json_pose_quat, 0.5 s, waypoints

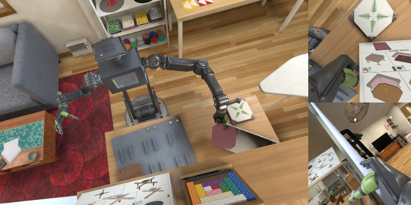R 316 -397 1211, 79 61 -8, 60 -73 32, 96, tips 15 -12 123, 21 106 124, 4 106 125, -13 107 122, -28 104 102. L 556 540 1004, 86 -7 -50, 50 -5 86, 0, tips 12 -40 123, 17 -53 125, 6 -45 63, -10 -43 56, -22 -41 51. Base. Camera 806 168 2226, -42 -2 -91, 25 96 -14
{"right": {"position": [0.316, -0.397, 1.211], "rotation": [0.112, -0.645, -0.349, -0.670], "gripper": 0.096, "thumb": [0.015, -0.012, 0.123], "index": [0.021, 0.106, 0.124], "middle": [0.004, 0.106, 0.125], "ring": [-0.013, 0.107, 0.122], "little": [-0.028, 0.104, 0.102]}, "left": {"position": [0.556, 0.540, 1.004], "rotation": [0.364, 0.640, 0.585, 0.342], "gripper": 0.000, "thumb": [0.012, -0.040, 0.123], "index": [0.017, -0.053, 0.125], "middle": [0.006, -0.045, 0.063], "ring": [-0.010, -0.043, 0.056], "little": [-0.022, -0.041, 0.051]}, "base": [0.000, 0.000, 0.000]}

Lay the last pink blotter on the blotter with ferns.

{"right": {"position": [0.316, -0.398, 1.211], "rotation": [0.112, -0.645, -0.348, -0.671]}, "left": {"position": [0.489, 0.641, 1.004], "rotation": [0.356, 0.630, 0.597, 0.347], "thumb": [0.020, -0.055, 0.117], "index": [0.019, -0.040, 0.119], "ring": [-0.011, -0.042, 0.056]}}
